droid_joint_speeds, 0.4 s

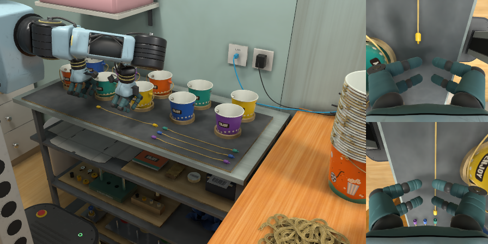R joints 80 68 -107 123 -105 66 -121, 370 -236 54, 0 9 -100, 100 -4 0, 15, tips 19 -15 109, 19 16 109, -19 16 109, -19 -16 109. L joints 72 19 -97 104 -110 77 -91, 370 -16 54, 1 -8 -100, -100 -4 0, 15, tips 19 16 109, 19 -16 109, -19 -16 109, -19 15 109. Torso joints 646. Base. Camera -575 -1047 707, 75 44 -50, 51 -86 1

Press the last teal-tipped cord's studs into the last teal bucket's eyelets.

[-0.01, -0.02, 0.00, -0.02, 0.01, -0.01, -0.05, 0.86, 0.000, 0.000, 0.000, 0.000, 0.000, 0.000, 0.000, 0.000, 0.000, 0.000, 0.000, 0.000, -0.01, 0.00, -0.01, -0.01, 0.00, -0.01, -0.04, 0.87, 0.000, 0.000, 0.000, 0.000, 0.000, 0.000, 0.000, 0.000, 0.000, 0.000, 0.000, 0.000, 0.000, 0.000, 0.000, 0.000]
